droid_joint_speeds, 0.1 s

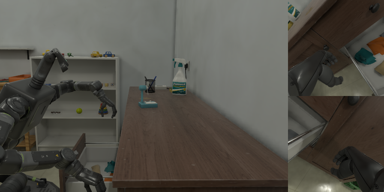R joints 71 74 -75 126 15 -52 77, 532 -296 485, 13 0 -99, 99 0 13, 17, tips 15 29 124, 21 63 125, 4 60 125, -12 61 122, -28 60 109. L joints 125 88 -90 128 74 -71 42, 503 360 666, -11 0 -99, -99 0 11, 52, tips 15 -14 124, 21 -81 125, 4 -81 125, -13 -81 122, -27 -83 109. Torso joints 17. Base. Camera 706 -1235 1108, 3 98 -18, 100 -3 1

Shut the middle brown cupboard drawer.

[-0.70, 0.00, -0.01, -0.10, -1.46, 0.12, 0.98, 0.91, 0.000, 0.015, 0.000, 0.000, -0.017, 0.000, 0.000, -0.015, 0.000, 0.000, -0.016, 0.000, 0.000, -0.016, 0.000, 0.05, 0.10, 0.10, -0.13, 0.17, -0.06, -0.26, 0.46, 0.000, 0.000, 0.000, 0.000, 0.000, 0.000, 0.000, 0.000, 0.000, 0.000, 0.000, 0.000, 0.000, 0.000, 0.000, 0.000, 0.000, 0.000, 0.00]
